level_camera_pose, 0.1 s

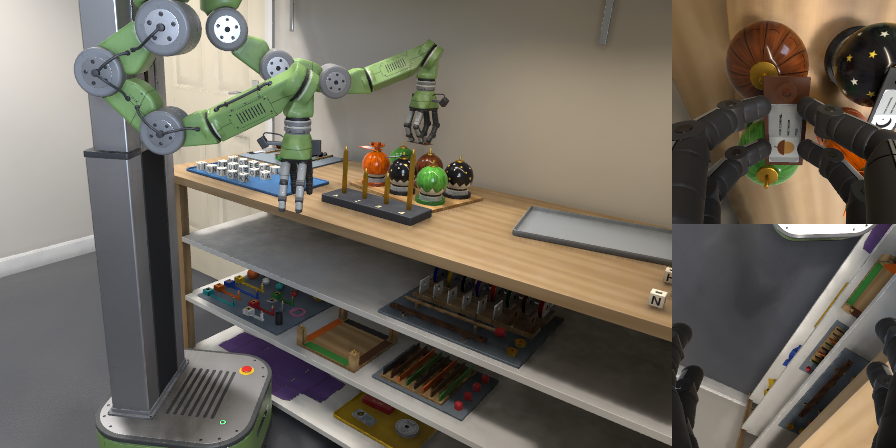R -77 363 1221, 0 100 0, 11 0 99, 126, tips 18 -74 147, 18 74 147, -18 74 147, -18 -74 147. L 281 311 1756, -1 100 0, -78 -1 -63, 18, tips 18 16 146, 18 -17 146, -18 -17 147, -18 19 147. Base. Camera 478, 1 33 94, 100 -4 0
R481591555500600500511500599126t500500500i500500500m500500500r500500500 L570578689499600500422499437018t500500500i500500500m500500500r500500500 B500500500

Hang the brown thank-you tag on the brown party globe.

L574579691500600500422500437003t500492497i500513495m500514495r500485495
